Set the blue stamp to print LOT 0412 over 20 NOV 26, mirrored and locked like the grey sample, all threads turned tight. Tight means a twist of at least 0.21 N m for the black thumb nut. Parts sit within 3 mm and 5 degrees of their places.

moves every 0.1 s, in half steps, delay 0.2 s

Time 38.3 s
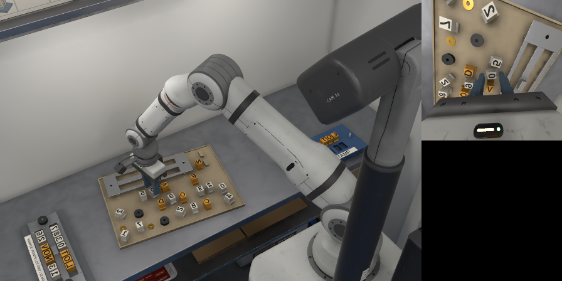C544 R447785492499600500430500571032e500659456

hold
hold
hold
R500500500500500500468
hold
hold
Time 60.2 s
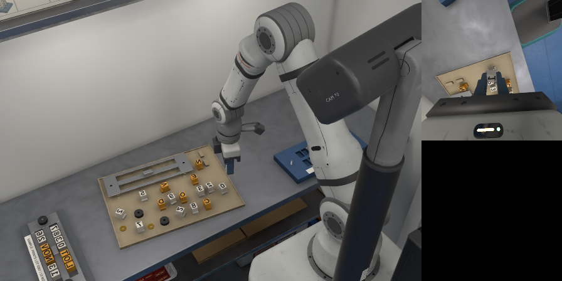C544 R512768499499600500519500402020e538630459

R605500563499480498500
R605500563501480497500
R605500563502482499500
R604502561502484499500
R604508561500484500500
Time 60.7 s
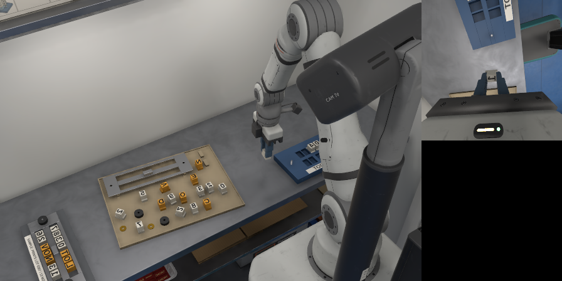C544 R541768515499600500537500407020e555631468

R602514560499484498500
R595528555501488497500
R580540546502490499500
R547548529
R517546512502496499500
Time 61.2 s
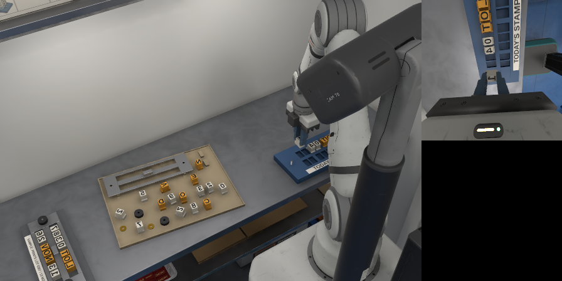C544 R567774530499600500548500412020e569639478

R501534502
R497520499500500500500
hold
hold
hold
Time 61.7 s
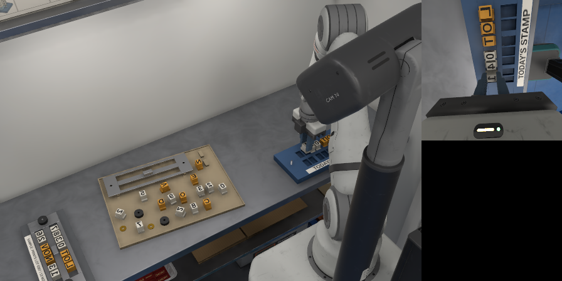C544 R569782532500600501550501413020e570644483

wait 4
R502504499
R502506499499500498500
R502510499
R500512500
R500514500
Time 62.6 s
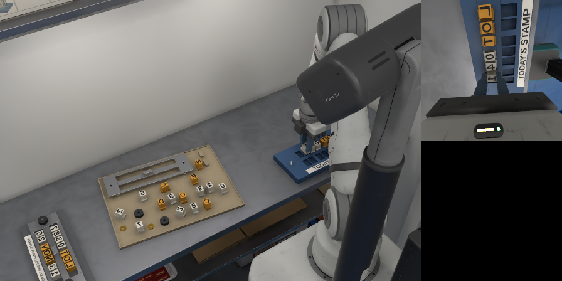C544 R569783532500600500549500413020e570645484

R500514500
hold
hold
R502502499500500500512
hold
